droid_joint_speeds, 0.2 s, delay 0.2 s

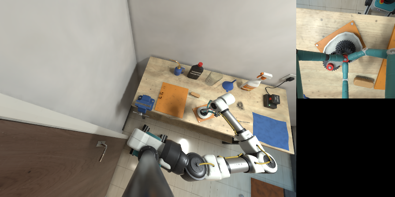R joints 70 64 -82 116 77 -85 -23, 503 -320 87, 0 0 -100, 26 97 0, 11, tips 0 -11 164, 11 6 167, -11 6 167. Torso joints 496. Base. Camera 26 15 1096, 32 17 -93, 46 -89 -1

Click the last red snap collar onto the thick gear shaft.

[0.00, 0.00, 0.00, 0.00, 0.00, 0.00, 0.00, 0.89, 0.000, -0.013, -0.002, 0.010, 0.007, 0.000, -0.014, 0.006, 0.000, 0.000, 0.000, 0.000, 0.00]
